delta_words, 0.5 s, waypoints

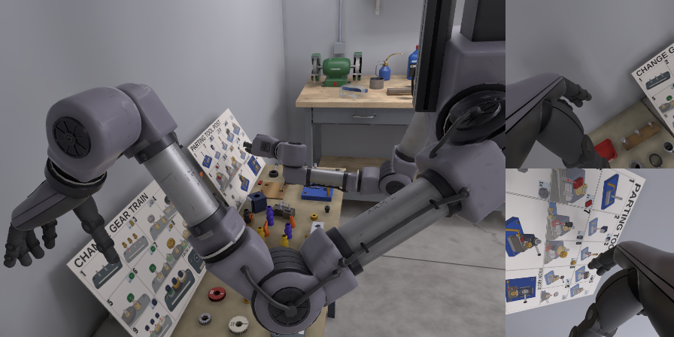R -9 565 1277, 3 32 95, -98 -18 10, 96, tips 15 -12 123, 26 105 124, 5 106 125, -11 40 66, -27 38 60. L -277 323 422, 0 100 0, 96 0 -28, 96, tips 15 12 123, 26 -105 124, 5 -106 125, -16 -106 122, -40 -102 103. Base. Camera 759, -4 45 89, 100 8 0

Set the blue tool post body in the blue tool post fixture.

R left 7 down 58 near 48 tipnear 42 cw 28 tipleft 24t500500500i500500500m500500500r500500500l500500500 L right 0 B500500500
